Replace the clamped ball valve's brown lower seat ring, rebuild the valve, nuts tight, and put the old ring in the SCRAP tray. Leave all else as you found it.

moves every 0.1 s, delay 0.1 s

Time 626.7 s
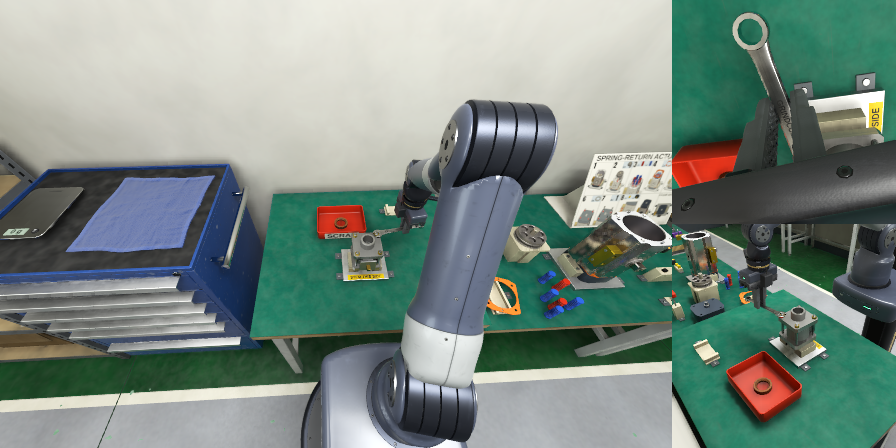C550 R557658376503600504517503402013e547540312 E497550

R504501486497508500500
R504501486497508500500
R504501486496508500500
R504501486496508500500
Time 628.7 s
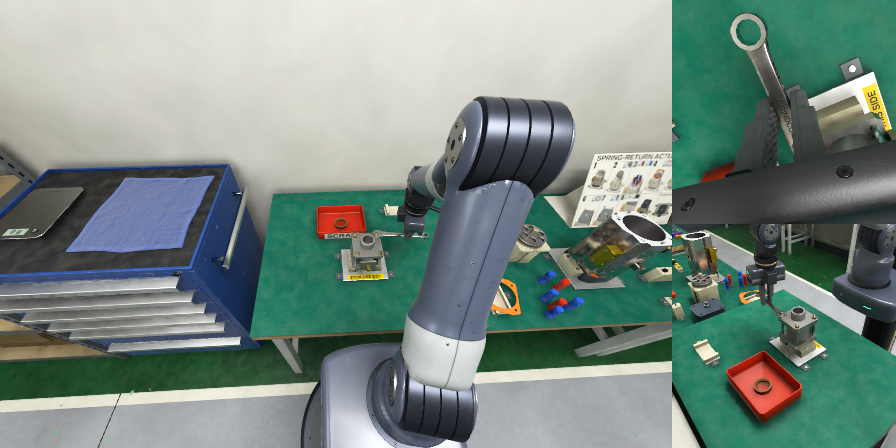C550 R557658369503600503487504401013e547538308 E497550

R500501484496508500500
R500501482495508500500
R500501481495508501500
R500499498500498500500
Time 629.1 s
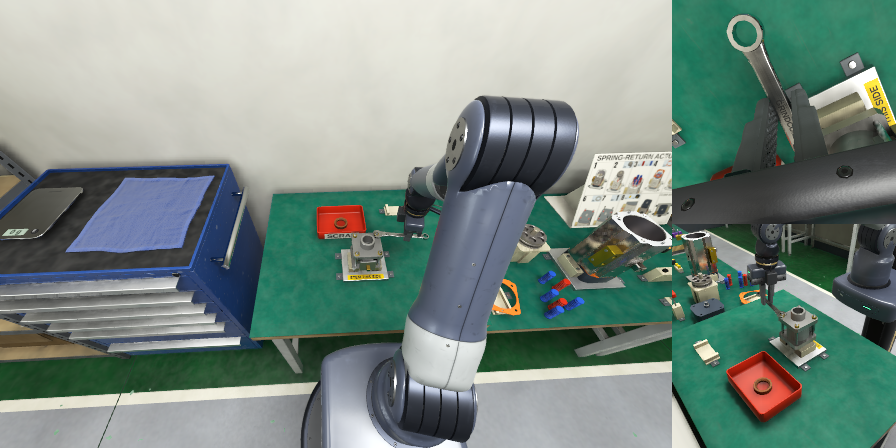C550 R557658369503600504481505402014e546537307 E497550

hold
hold
hold
hold
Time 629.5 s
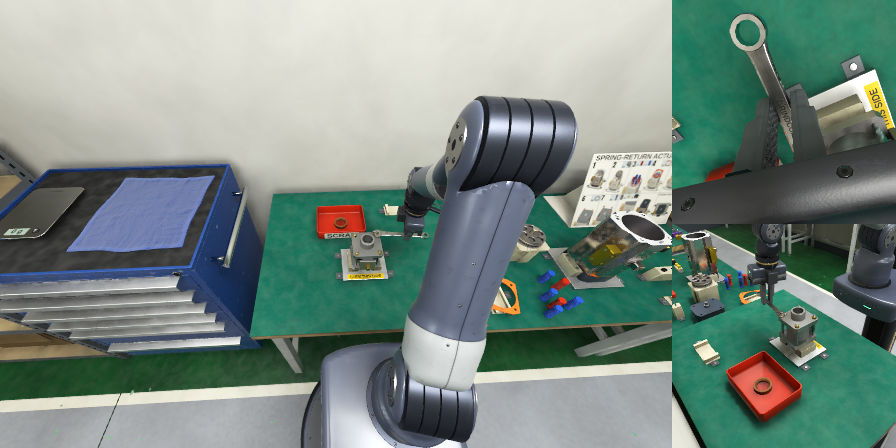C550 R557658370503600505485506401013e546537308 E497550

hold
R501500500496495500500
R501501502494487500500
R501501503496490500500
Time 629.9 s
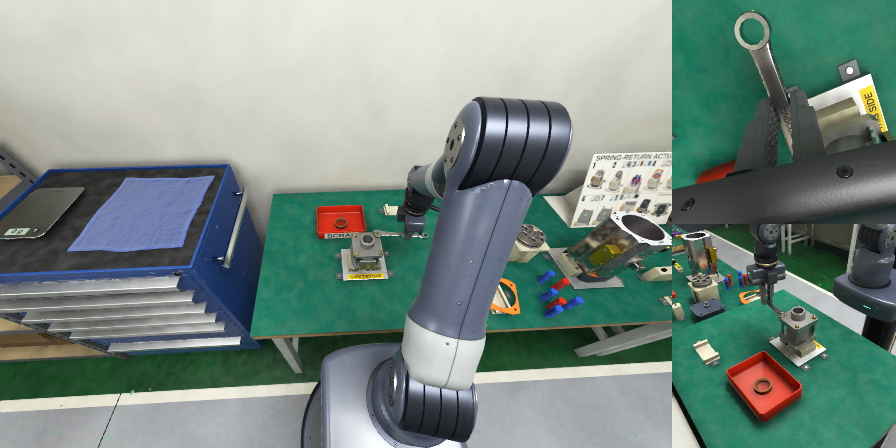C551 R554660369503600501492501400012e543540308 E497550

R501500500
R502499499
R503499499
R505499499
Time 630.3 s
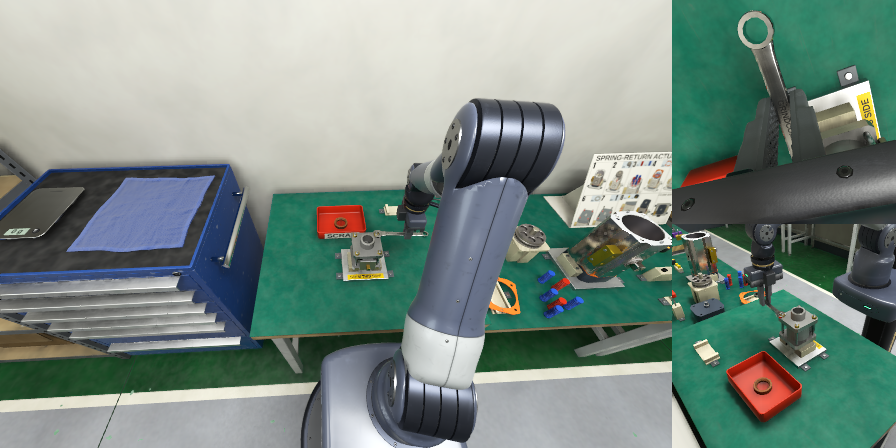C550 R558658371503600499498500400012e547539312 E497550

R506499500
R507499500
R508499501
hold
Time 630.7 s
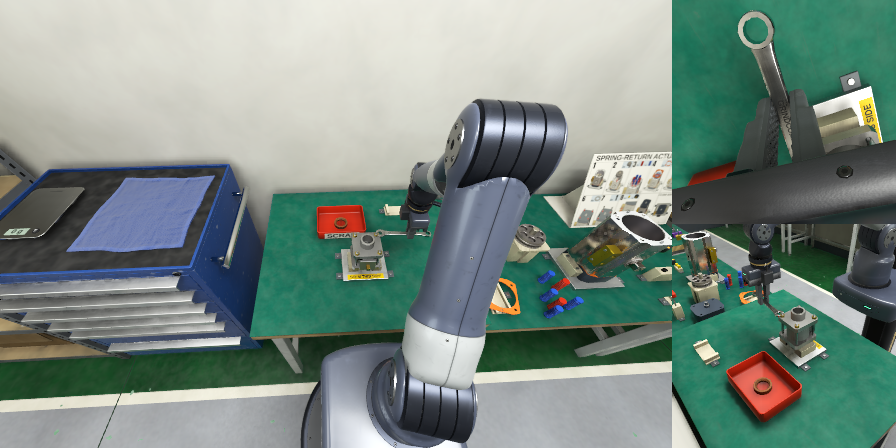C550 R560658372503600499498499400012e548540312 E497550

hold
hold
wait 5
R500488500500499500500
R500478503500494500500
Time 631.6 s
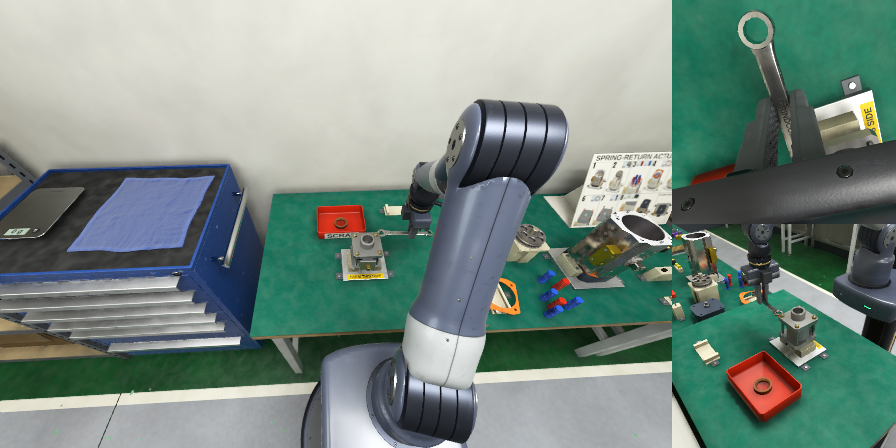C550 R561658372503600499498499400012e548540312 E497550

R499481517499476501500
R498491533498457501500
R499498542498448501500
R499500543499446502500
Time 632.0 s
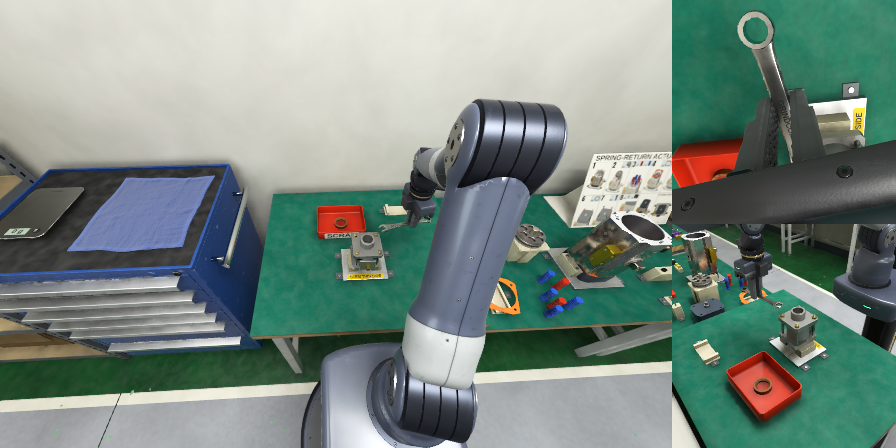C550 R557653378503600499532498405012e544542312 E497550

R498502542500445502500
R498504541500445502500
R499507539500446501500
R499510537500446501500
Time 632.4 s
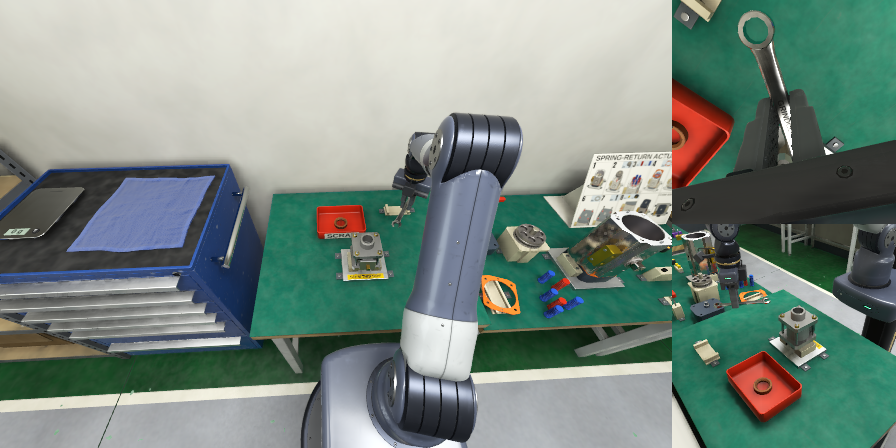C550 R560653398500600499592499460012e549551326 E497550

R499513535501446501500
R499516532501446502500
R499520529501445502500
R499524526501445501500
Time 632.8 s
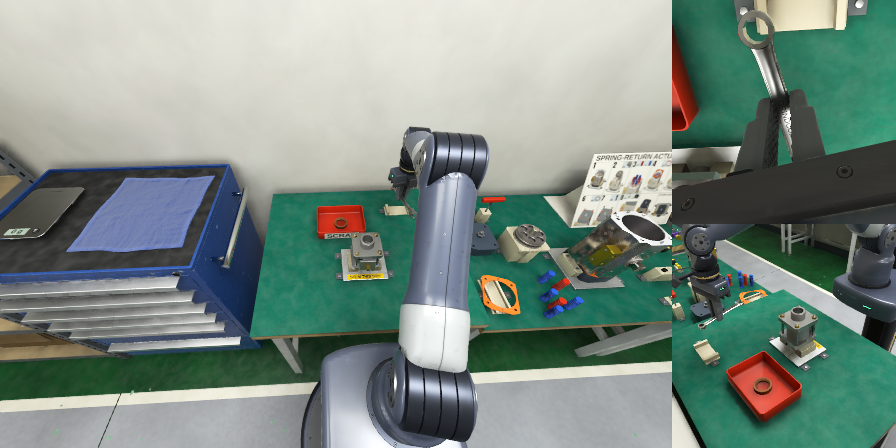C550 R559659414499600499592502539012e550564337 E497550

R499529522502446501500
R500535519502447501500
R500536513502454501500
R500534506502462501500
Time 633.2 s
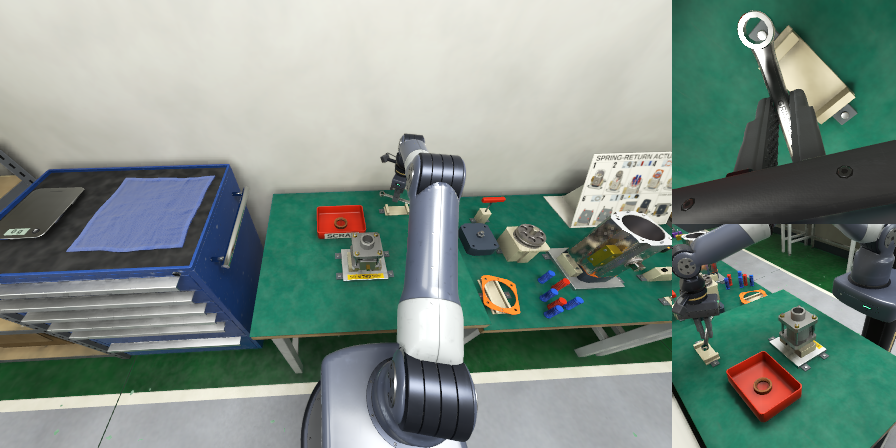C550 R559672424497600499535502594012e550581346 E497550

R500525502502476500500
R500516500501489500500
R500510499500496500500
R500508499
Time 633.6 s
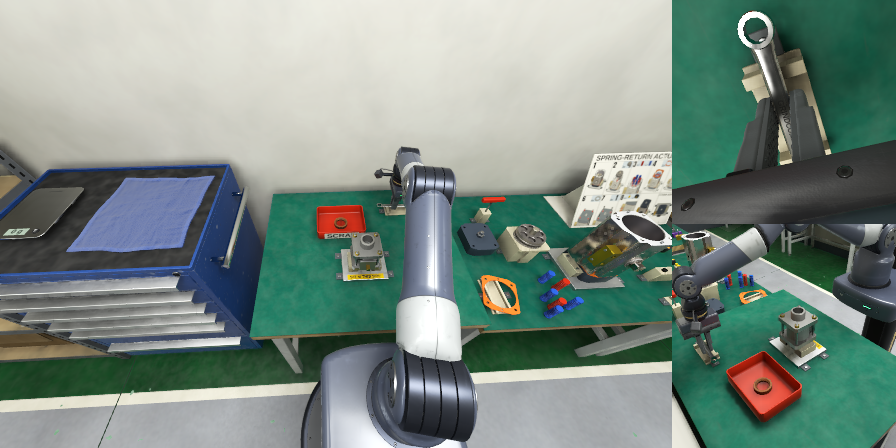C550 R558684426496600500497500600012e551589349 E497550

R500505499
hold
hold
R500500499500500500518
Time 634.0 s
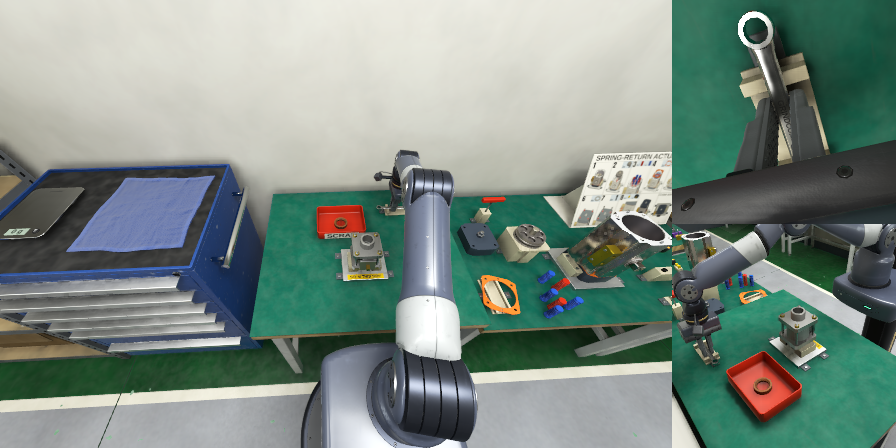C550 R558686426496600500496500600012e551591350 E497550

hold
hold
hold
hold
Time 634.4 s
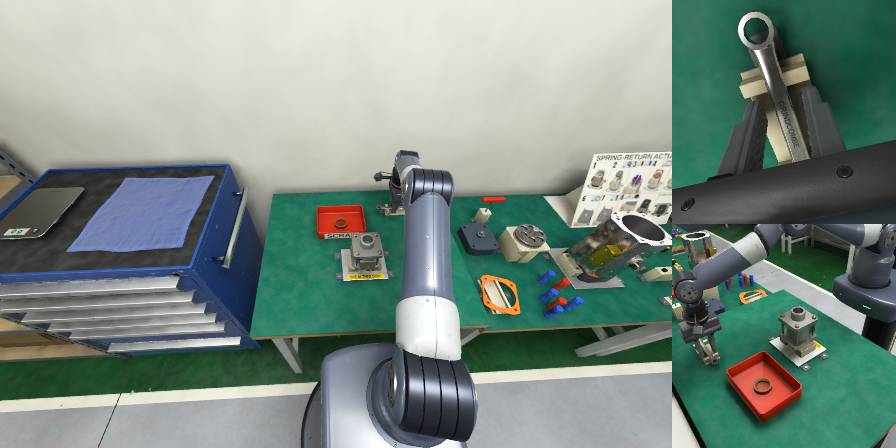C550 R558686426496600499496500600030e551591350 E497550

hold
R500493499
R500483499
R500471498500500500540
R500459496500500500540
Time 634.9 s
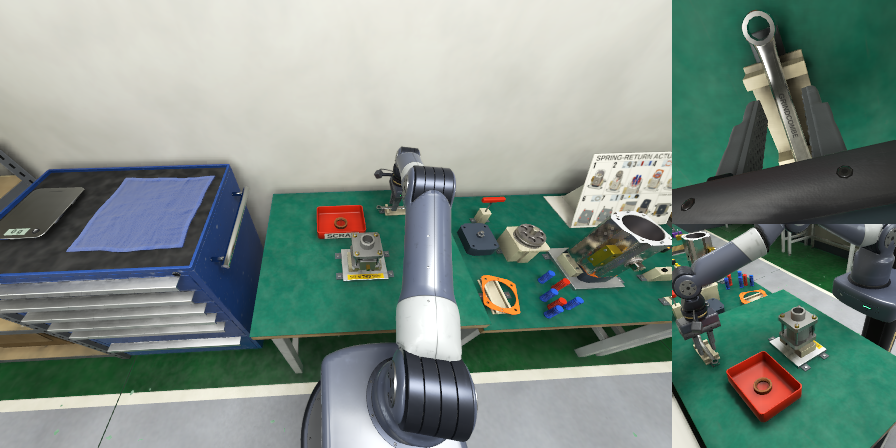C550 R558681426496600500496500600030e551589349 E497550

R499452491500500500540
R498451484500500500536
R498456478
R497459472
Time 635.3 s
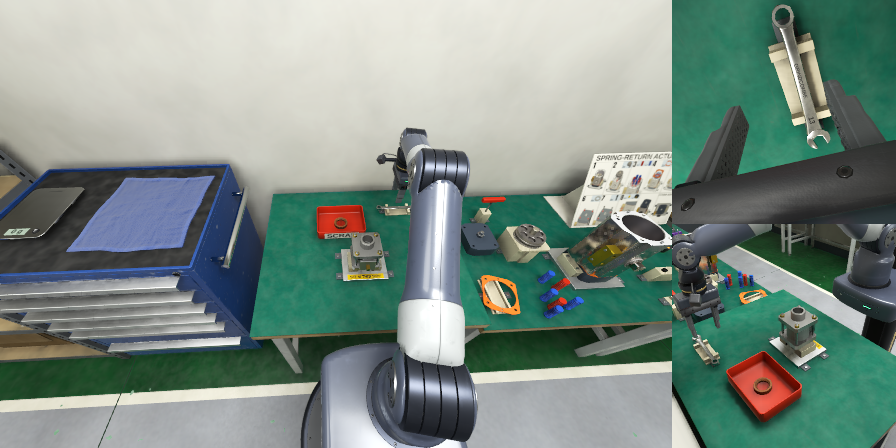C550 R558662421496600500496500600066e550575344 E497550

R497467473
R497476479
R498486487
hold
